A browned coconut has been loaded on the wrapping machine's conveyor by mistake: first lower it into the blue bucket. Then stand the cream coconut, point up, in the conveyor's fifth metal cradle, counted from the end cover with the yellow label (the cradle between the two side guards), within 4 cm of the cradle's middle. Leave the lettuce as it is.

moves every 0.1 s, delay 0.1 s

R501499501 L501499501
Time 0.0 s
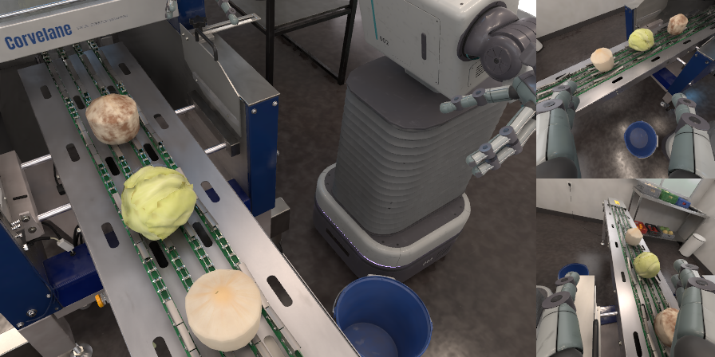C547 R465614480522540411412468464126t500425646i512574647m488574647e493646601 L576607373421561495502511599126t500575645i512426647m488426647e668652382

Lt500502499i500498499m500498499
Lt500510494i500490495m500490495
Lt500519488i500480489m500480489
Lt500523483i500475484m500475484
Lt500518485i500480486m500480486
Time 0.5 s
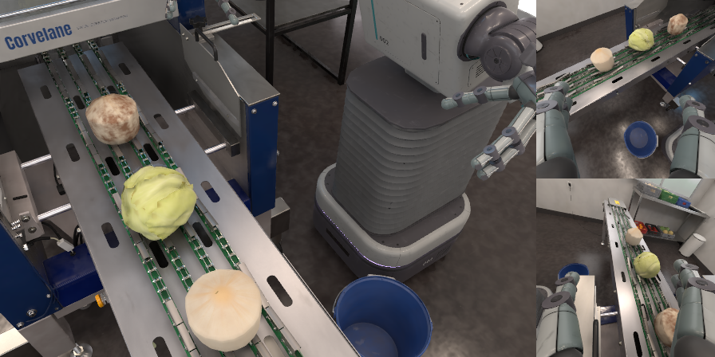C547 R465614480522540411412468464126t500425646i512574647m488574647e493646601 L576607373421561495502511599126t500591635i512409638m488409638e668652382

Lt500511490
hold
hold
R501498501 L499499502t500499500
R502496502 L489504507501501503500t500494506i500507504m500507504
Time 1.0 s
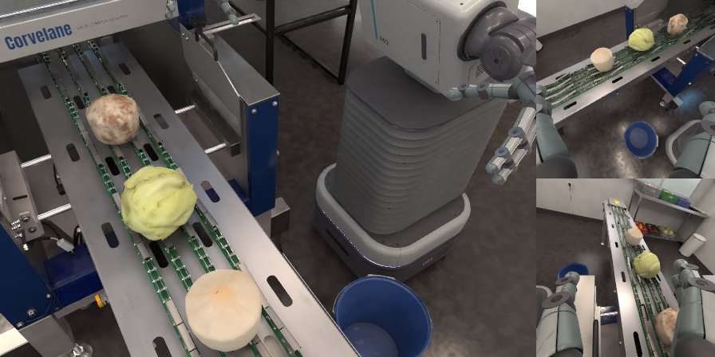C547 R465614480522540411412468464126t500425646i512574647m488574647e493645601 L576607373421561495502511599126t500602626i512398629m488398629e668652382

R503495502 L478509514502503506500t500488510i500513508m500513508
R504493503 L467514520503504508500t500488510i500513508m500513508
R504492503 L461517523504505509500t500496503i500502501m500502501
R505491503 L457519526504505509500t500487508i500510505m500510505
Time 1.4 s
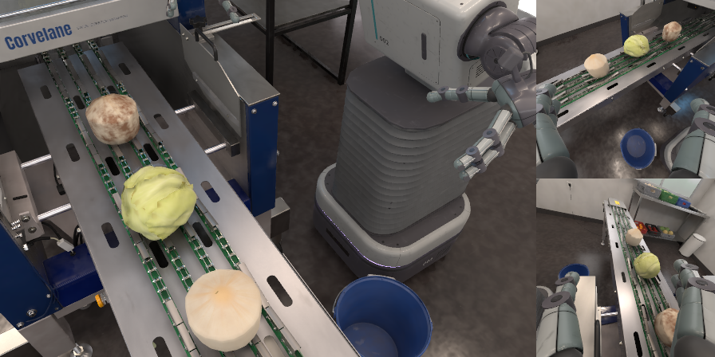C547 R466612481522540411412468464126t500425646i512574647m488574647e493645601 L565611380416554500506508600126t500591635i512410636m488410636e667657385

R505492503 L457518527504505508500t500499501i500502501m500502501
R505492504 L456517527504505508500t500491505i500509505m500509505
R505492504 L454517528504504508500t500503499i500499500m500499500
R505492503 L455516527503503507500t500496502i500502501m500502501
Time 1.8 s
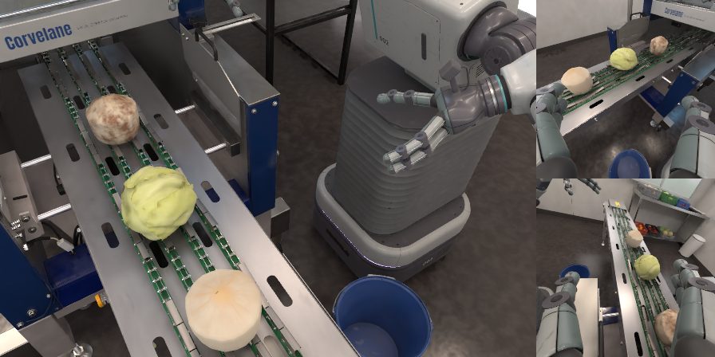C547 R468610482522540411412468465126t500425646i512574647m488574647e493644602 L546619390411544510512503599126t500585639i512415639m488415639e664659384

R505491503 L455515528503503506500t500504498i500498499m500498499
R505491503 L455514528502503506500
R505491503 L454514528502503505500t500503498e471489481
R505491503 L454514528502502504500e459501485
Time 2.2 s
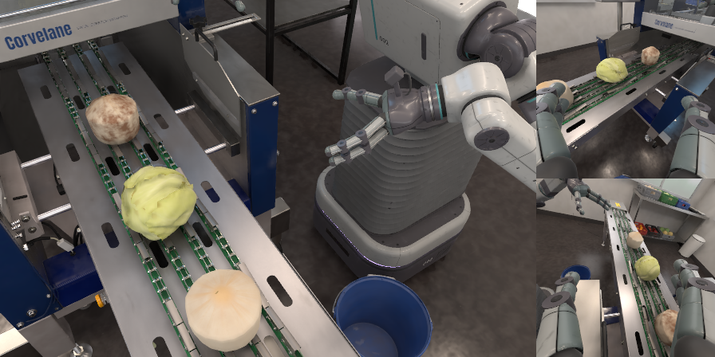C547 R470607482522540411412468464126t500425646i512574647m488574647e493642602 L527626402408537515516500599126t500587638i512414639m488414639e656654377

R505491503 L455512527502501503500i500499500m500499500e450514492
R506491503 L455512528501501503500e443521499
R505492503 L455511529501501502500e441524505
R505492503 L454510529e440522510
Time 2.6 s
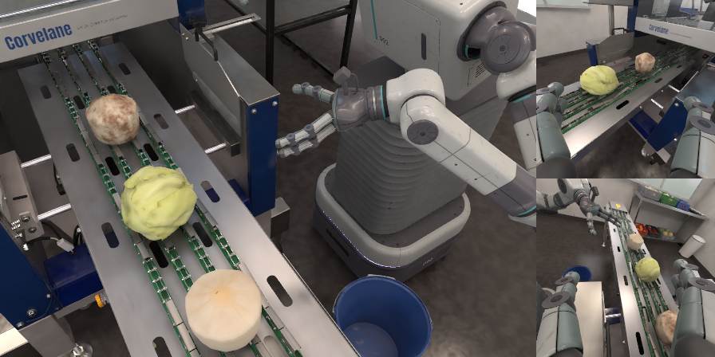C547 R472604483522540411412468464126t500425646i512574647m488574647e492641602 L507631413407533518518499598126t500588637i512413638m488413638e635661376

R505491503 L453508529e440519514
R506491503 L455508529500500499500
R506491503 L455509529
R505491503 L454508529500500499500
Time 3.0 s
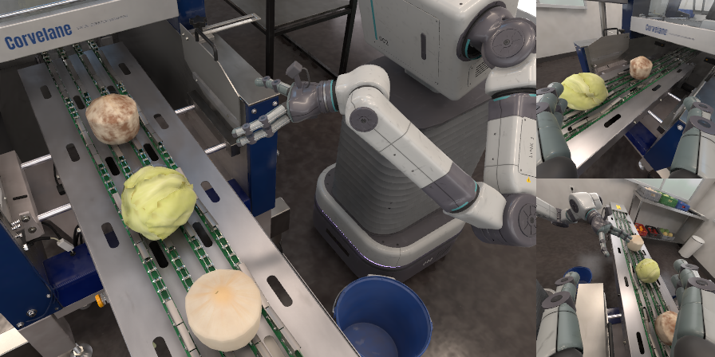C547 R473600484522540411412468465126t500425646i512574647m488574647e492640603 L488636426407533519519498598126t500588637i512413638m488413638e611667382

R506492503 L454507529500499498500
R506492503 L455506529499498497500
R506491503 L455505529499498497500e450497527
R506491502 L454505529499498496500e451494529
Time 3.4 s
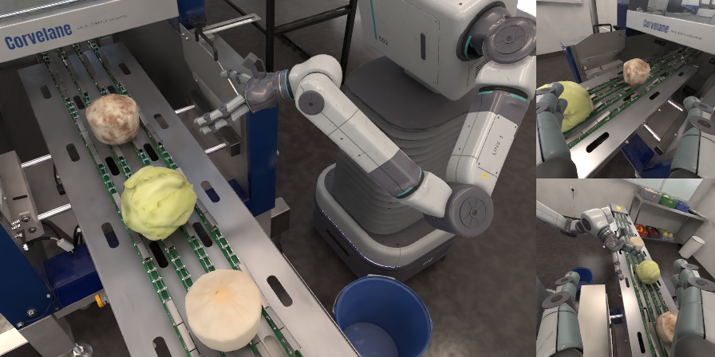C547 R475598486522540411412468465126t500425646i512574647m488574647e492639603 L468639438408536517518498598126t500588637i512413638m488413638e590667391

R506491502 L454505529498498495500e452490530
R506491502 L454504529498498495500
R506491502 L455503529498497495500
R506492502 L459502526499497495500
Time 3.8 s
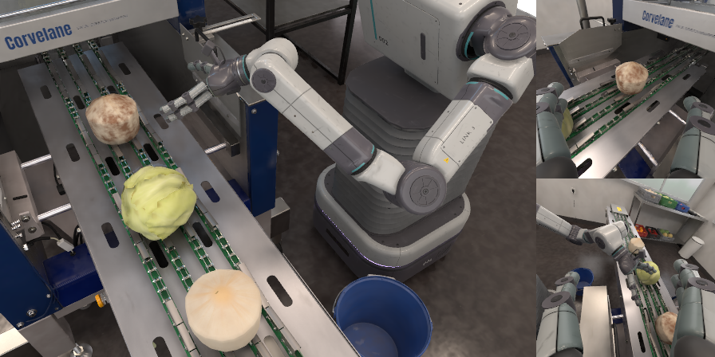C547 R476594487522540411412468465126t500425646i512574647m488574647e491637603 L448642450411542515516499599126t500588637i512413638m488413638e571661404

R505493501 L464502523499498495500
R504494501 L470501519499498496500
R504494501 L475500516498498497500
L487499508499498498500
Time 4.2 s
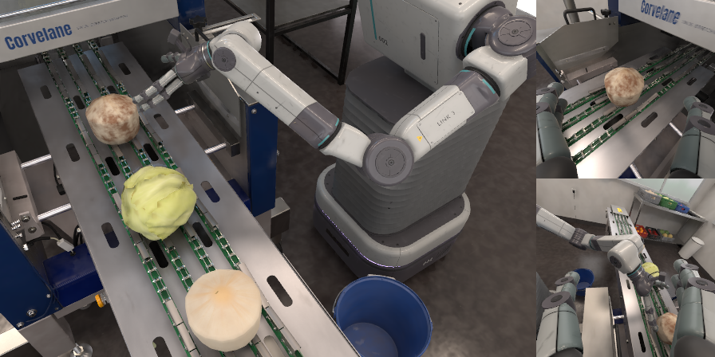C547 R478592487522540411412468465126t500425646i512574647m488574647e491636603 L434643460413548511512500599126t500588637i512413638m488413638e560653413

L496499503
hold
L502498499
L502498499
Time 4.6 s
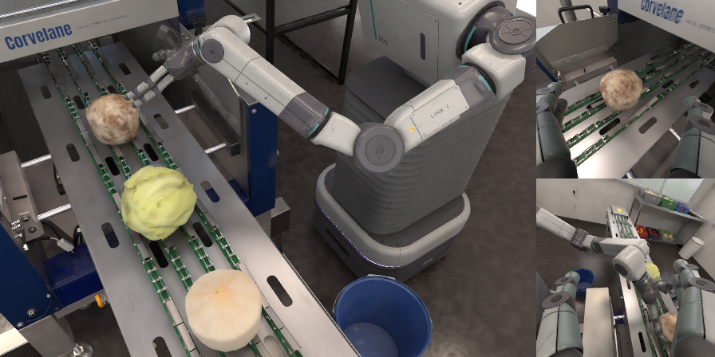C547 R478592487522540411412468465126t500425646i512574647m488574647e491636603 L431644461414550510511500599126t500588637i512413639m488413638e558652415

hold
R502498500 L502498499
R503497500 L503497499
hold
hold
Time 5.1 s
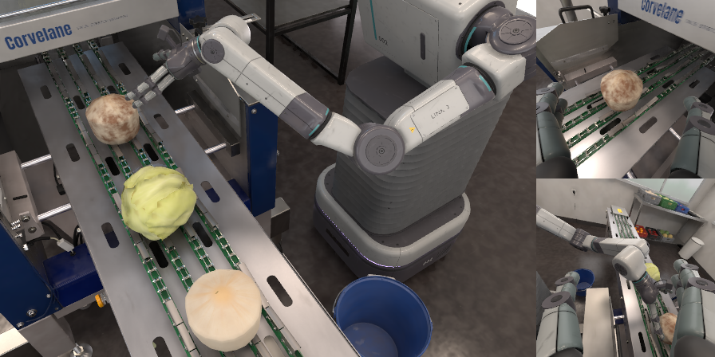C547 R478591487522540411412468465126t500425646i512574647m488574647e491636603 L431643461414550510511500599126t500588637i512413638m488413638e559652414

hold
L493508499
L485519499
L478529499500501500500
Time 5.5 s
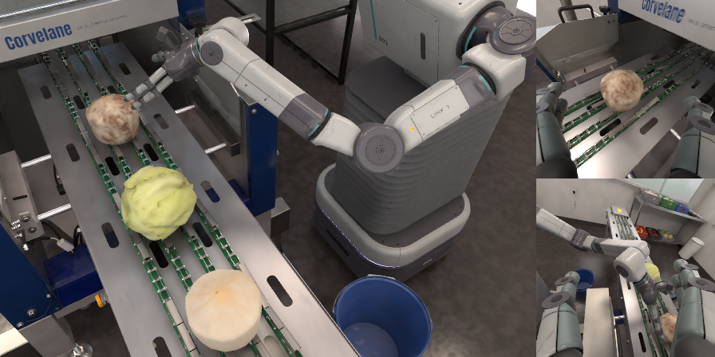C547 R478591487522540411412468465126t500425646i512574647m488574647e491636603 L428647460414550510511500599126t500588637i512413639m488413638e558652416

L474532500e491489508
L471534500e488483510
L472530499e486480514
L475526501e485480519
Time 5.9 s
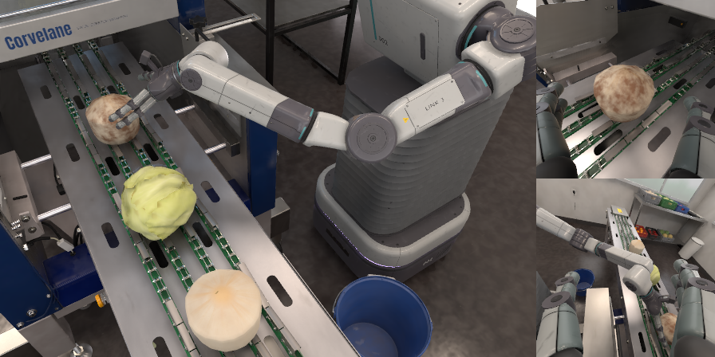C547 R478592487522540411412468465126t500425646i512574647m488574647e491636603 L416662461414550510512500599126t500588637i512413639m488413639e554647420

L477520501e484478521
L481514501e486482523
L486509501e489486524
L493504501
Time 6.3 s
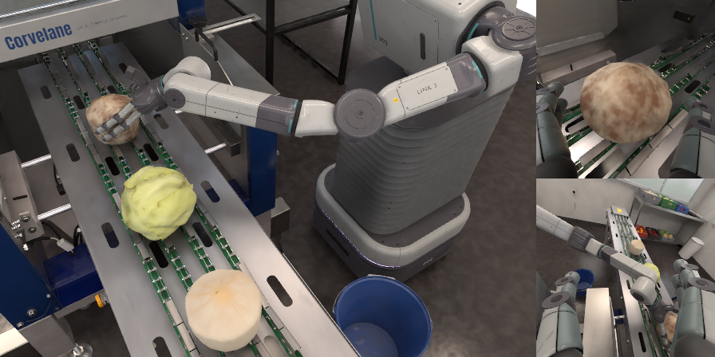C547 R478592487522540411412468465126t500425646i512574647m488574647e491636603 L407670461414550510512500599126t500588637i512413639m488413639e549640428

hold
L503499500
hold
hold
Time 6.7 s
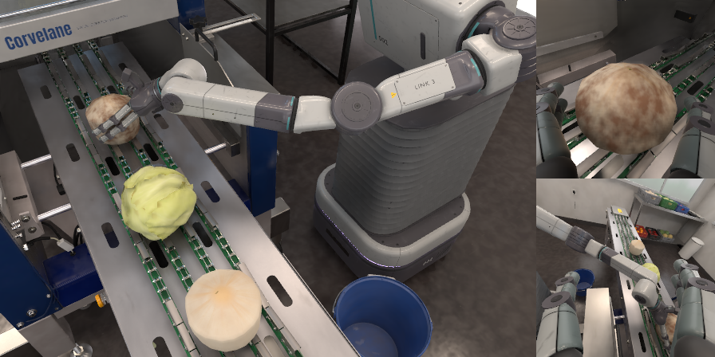C547 R478591487522540411412468465126t500425646i512574647m488574647e491636603 L406670461414550510512500599126t500588637i512413639m488413639e548639429

hold
hold
L504497501
hold
hold
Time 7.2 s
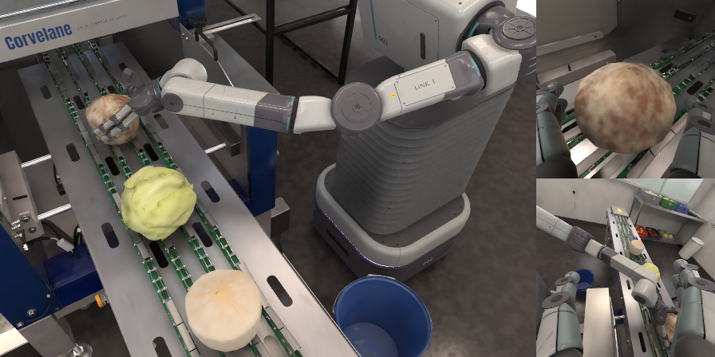C547 R478591488522540411412468465126t500425646i512574647m488574647e491636603 L406670461414550510512500599126t500588637i512413639m488413639e548639429

hold
Lt500497503i500506504m500506504
hold
Lt500496503i500506504m500506504
Lt500493504i500506503m500506503
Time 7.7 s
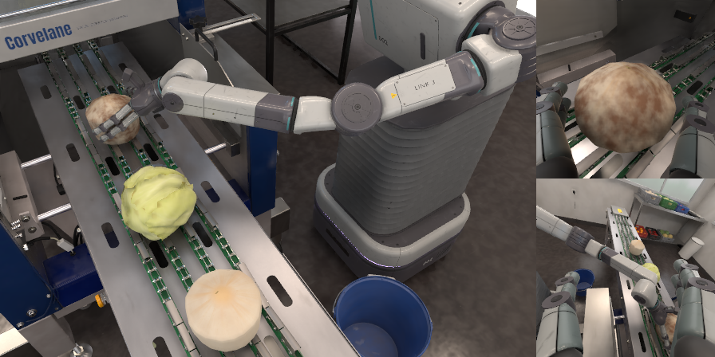C547 R478591487522540411412468465126t500425646i512574647m488574647e491636603 L406670461414550510512500599126t500585640i512418642m488418642e548639429

Li500505503m500505503
Lt500495503i500505503m500505503
Lt500497502i500504502m500504502
Lt500497502i500505502m500505502
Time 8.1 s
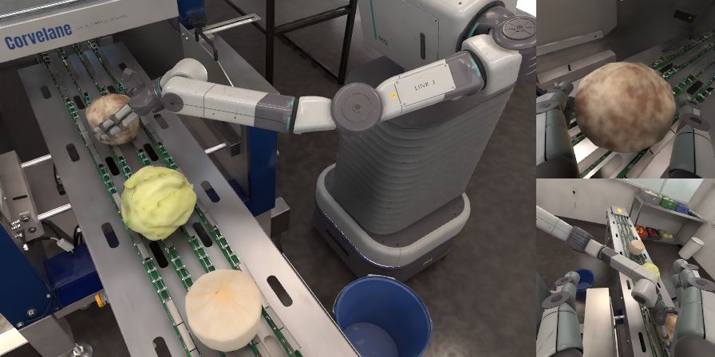C547 R478591487522540411412468465126t500425646i512574647m488574647e491636603 L406670461414550510512500599126t500579643i512423645m488423645e548639429

Lt500496502i500505502m500505502
Lt500496502
Lt500495501i500506501m500506501
Lt500496500i500505500m500505500
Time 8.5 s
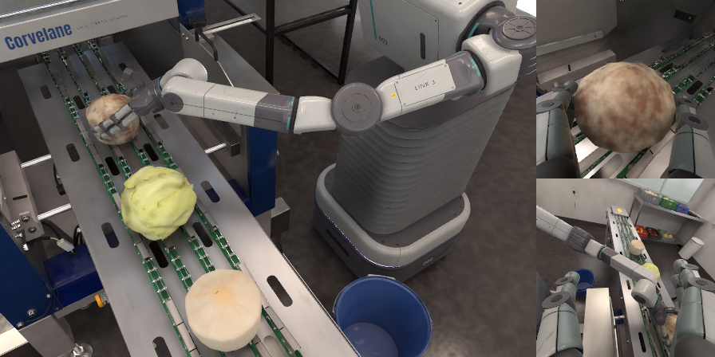C547 R478591487522540411412468465126t500425646i512574647m488574647e491636603 L406670461414550510512500599126t500575646i512429647m488429647e548639429

Lt500496500
Lt500496500i500504500m500504500
Lt500496500i500504500m500504500
Lt500496500i500504500m500504500
Lt500496500i500499500m500504500
Lt500499500i500501500m500499500
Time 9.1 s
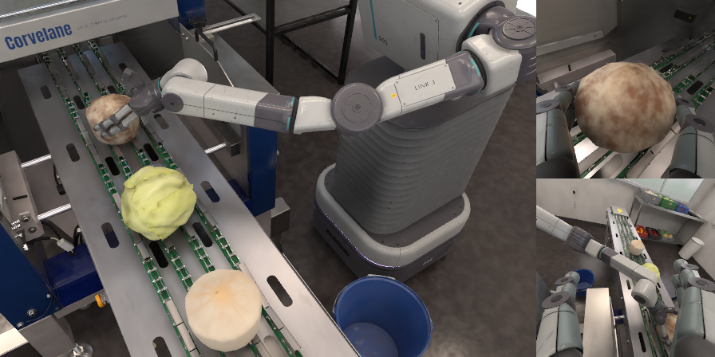C547 R478591487522540411412468465126t500425646i512574647m488574647e491636603 L406670461414550510512500599116t500567646i512434647m488435647e548639429

Lt500488503i500511502m500509502
Lt500474504i500522503m500521503
Lt500463502i500530503m500531502
hold
Lt500464500i500530502m500531501
hold
Li500531502
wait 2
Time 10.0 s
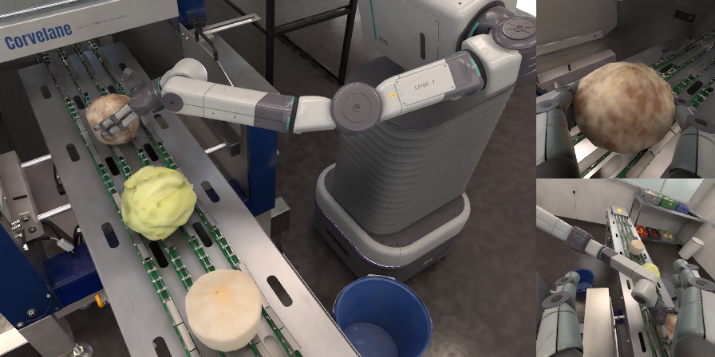C547 R478591488522540411412468465126t500425646i512574647m488574647e491636603 L406670461414550510512500599111t500564646i512436647m488437647e548639429

hold
hold
L503497499
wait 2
L507482498
L511467498
L515448498500500501500
L520439499
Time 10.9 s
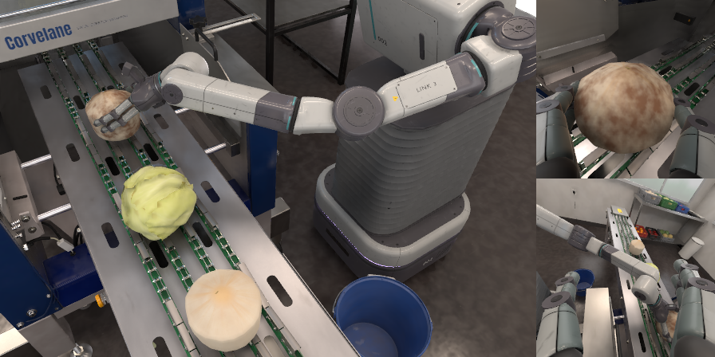C547 R478592487522540411412468464126t500425646i512574647m488574647e491636603 L409661460414550510512500599111t500564646i512436647m488437647e549638423

L527440495500498500500
L533448490501497498500e508493475
L541461484501495497500
L547473480501493496500
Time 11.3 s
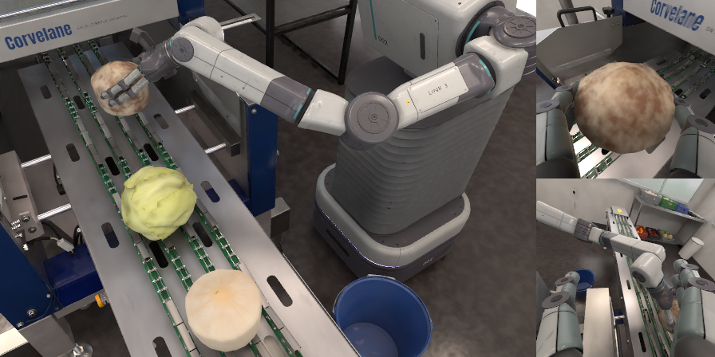C547 R478591488522539411412468465126t500425646i512574647m488574647e491636603 L422641457415552506507499600111t500564646i512436647m488437647e553635411

R502498499 L552486478501492495500
L554494477501491495500
L553501477501491494500
L553502476501491494500
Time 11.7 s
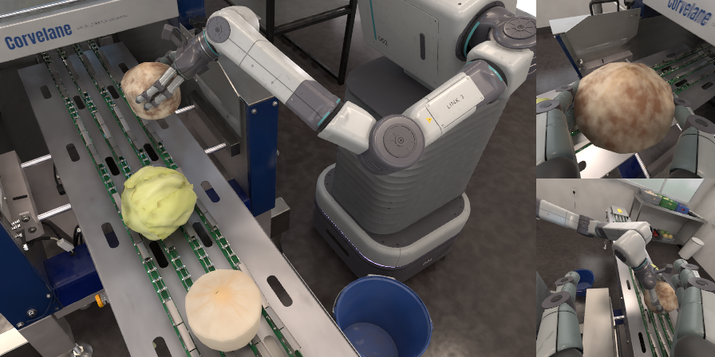C547 R478591487522539411412468465126t500425646i512574647m488574647e491636603 L443640447419558497495498600111t500564646i512436647m488437647e563637397

L554502475501491494500e525510476
L554502475501491494500e526510477
L554502475501490494500
L554503475501490494500
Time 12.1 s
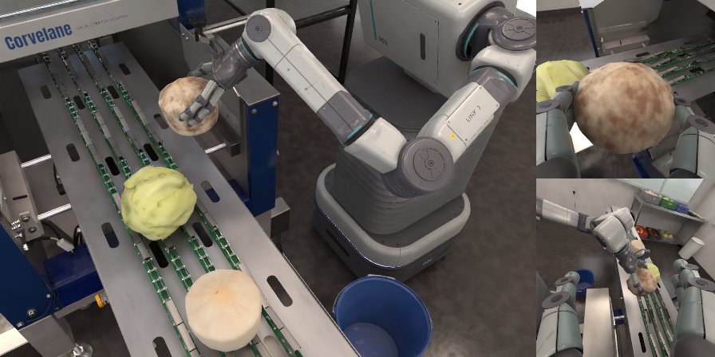C547 R478591487522539411412468465126t500425646i512574647m488574647e491636603 L465643437425565487482498598111t500564646i512436647m488437647e574641386

L552504476501490495500
L552505476501490495500
L553508476501489494500
L552510476502488493500
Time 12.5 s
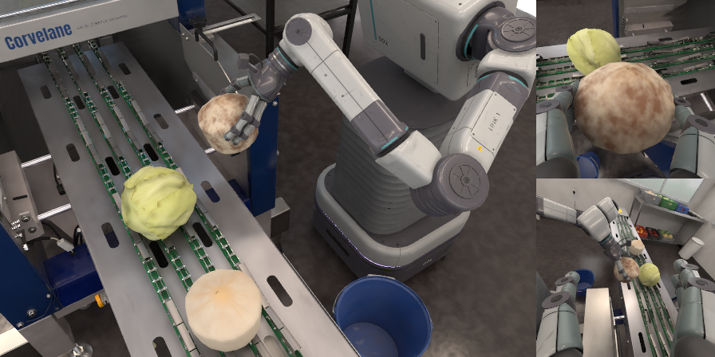C547 R478591487522539411412468465126t500425646i512574647m488574647e491636603 L486647427432570478468498595111t500564646i512436647m488437647e587642377

L551514477502487494500
L549515478502487494500
L549519479502486494500
L548522479503485494500e534498487
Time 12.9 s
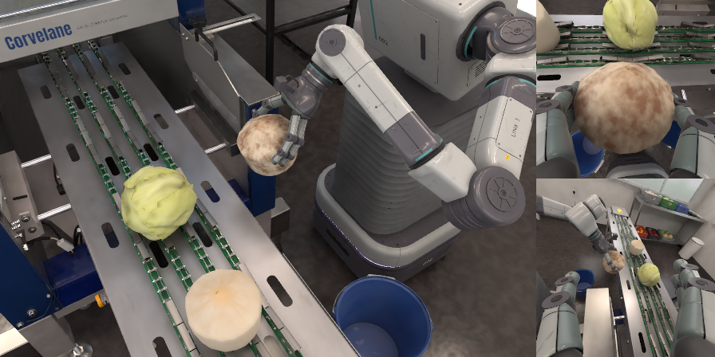C547 R478591487522540411412468465126t500425646i512574647m488574647e491636603 L507655417443576469451499587111t500564646i512436647m488437647e601644372

L546526480503485494500e534496489
L545528480503484493500e534500492
L543531482503484493500e532505496
L542533483503483494500e531506497
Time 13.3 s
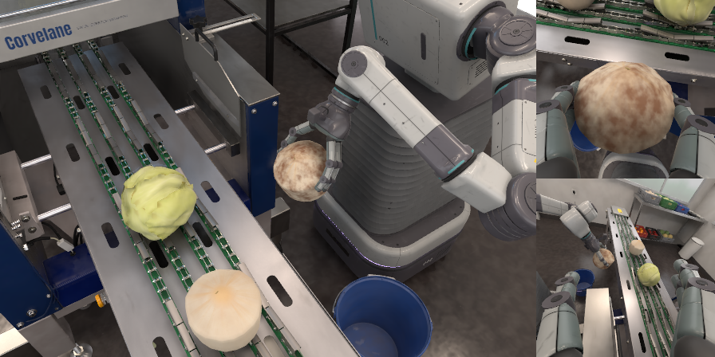C547 R479591487522540411412468465126t500425646i512574647m488574647e491636603 L525668409458582462433500574111t500564646i512436647m488437647e616644368

L540533484503483494500
L539532484503484494500
L541533484504484494500
L541534483504483494500
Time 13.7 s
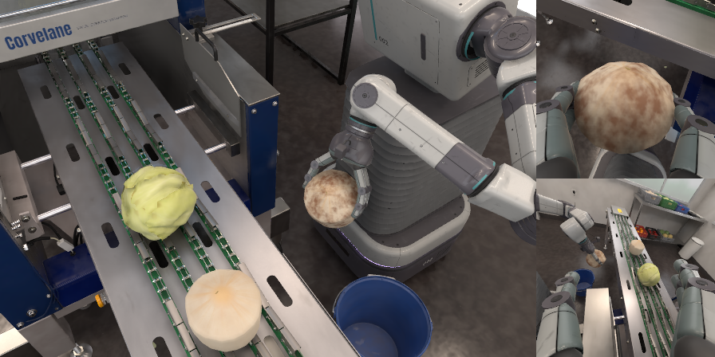C547 R478591487522540411412468465126t500425646i512574647m488574647e491636603 L542684402474587458418503557111t500564646i512436647m488437647e630645367

L541534483504483494500
L539533484503484494500
L540535486504483494500
L539537487505483494500
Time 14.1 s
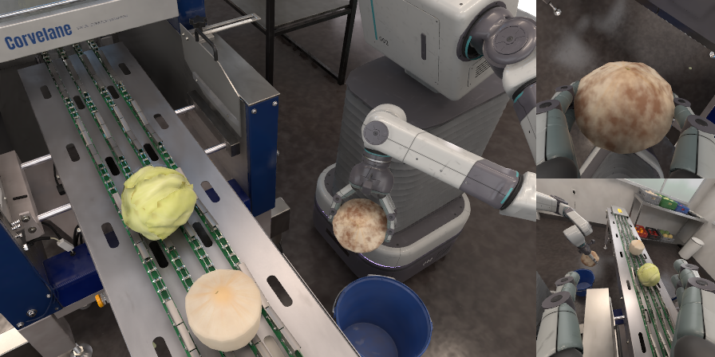C547 R479591487522540411412468465126t500425646i512574647m488574647e491636603 L559699395491590458407507536111t500564646i512436647m488437647e643643368

L538539489506483495500
L536540491507484496500
L532542495508484497500
L529544499509485498500
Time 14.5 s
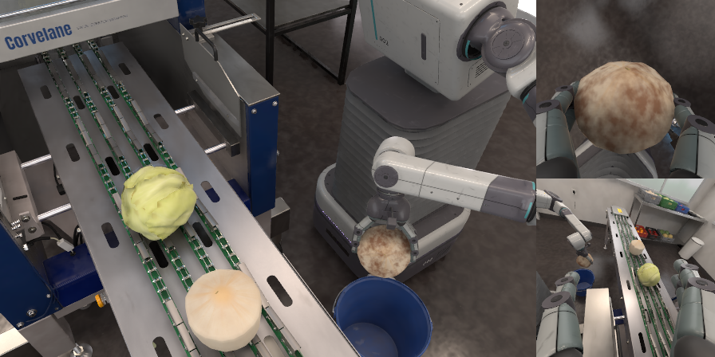C547 R479591487522540411412468465126t500425646i512574647m488574647e491636603 L574718391506594467401511513111t500564646i512436647m488437647e653640370

L525547504510485499500
L520546507510486501500
L517545508509488501500
L513540508508491501500
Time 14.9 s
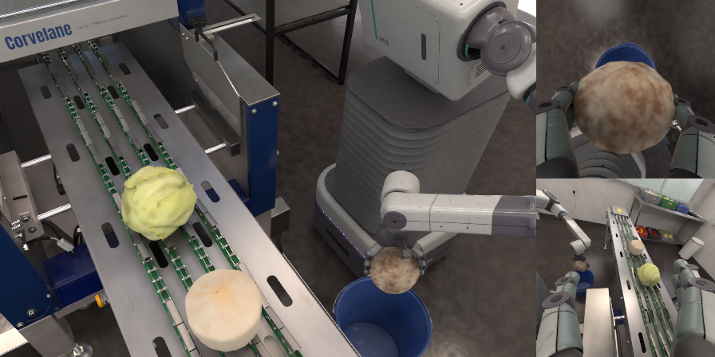C547 R479591487522540411412468465126t500425646i512574647m488574647e491636603 L583739393511598482401510495111t500564646i512436647m488437647e656643372

L508533506506494501500
L505526503503496501500
L502513501
hold
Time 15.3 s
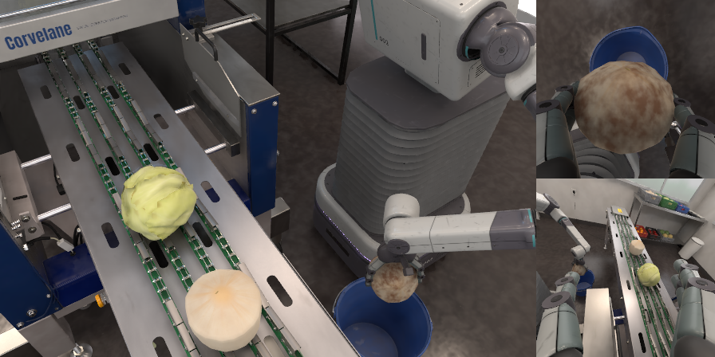C547 R479591487522540411412468464126t500425646i512574647m488574647e491636603 L585752395511599488401510489111t500564646i512436647m488437647e656648374

L500496501
hold
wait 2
L499496501501500500500
L498496501
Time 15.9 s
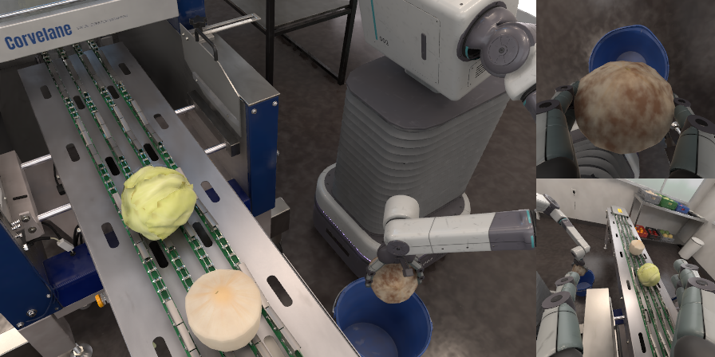C547 R479591487522540411412468464126t500425646i512574647m488574647e491636603 L585752395511599488401510489111t500564646i512436647m488437647e656648374

L497496501
hold
hold
hold
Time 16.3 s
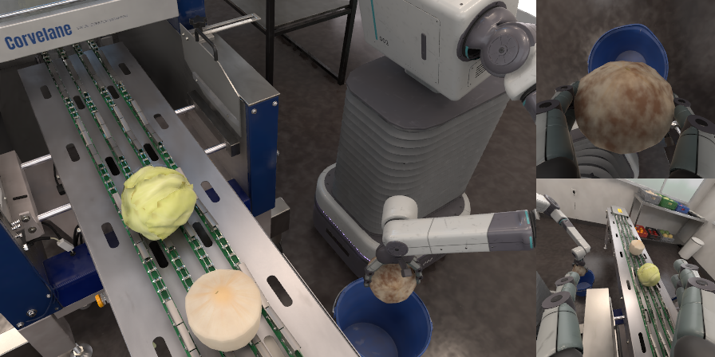C547 R479591487522540411412468465126t500425646i512574647m488574647e491636603 L584752395511599488401510489111t500564646i512436647m488437647e656648374

R500502501 L501499501
R499511500500500499500e495515494 L502507502e499511499
R498521499e491528492 L503517502501500499500e499523498
R497530498e489536491 L502525502e499532497
R498527500500500500500e490534494 L499524500e499530497
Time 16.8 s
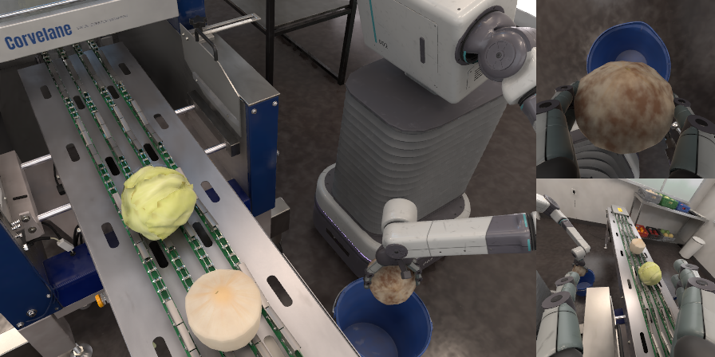C547 R478599486522540411412469464126t500425646i512574647m488574647e489646601 L586759396513599489401511489111t500564646i512436647m488437647e656657374

R502522503e490531495 L500519500e499527496
R504517504e489528494 L501515500e499524495
R505512503e487525493 L500511500e499521494
R505503503499500501500e487517493 L497503499499500501500e499515494
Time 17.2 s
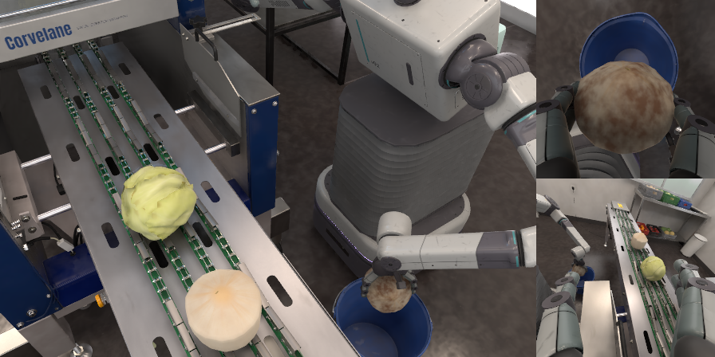C547 R478609486522540411412469465126t500425646i512574647m488574647e485658600 L585769396512599489401511489111t500564646i512436647m488437647e656667372

R504497503 L498496499e500508497
Le500503500
R502497503
hold
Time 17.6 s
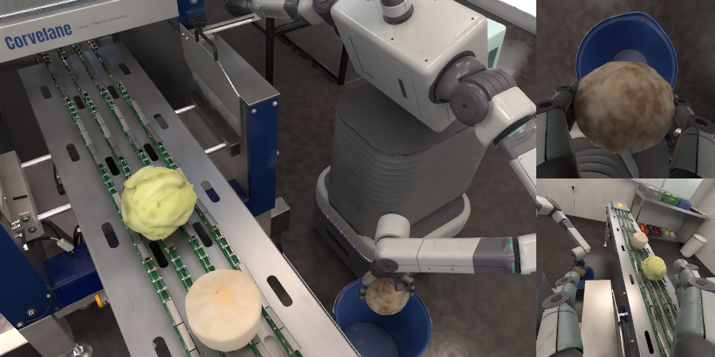C547 R479608487521539411412468465126t500425646i512574647m488574647e483659599 L584769395511599488401510489111t500564646i512436647m488437647e656668371

hold
L500510499
L501524499
L502537500
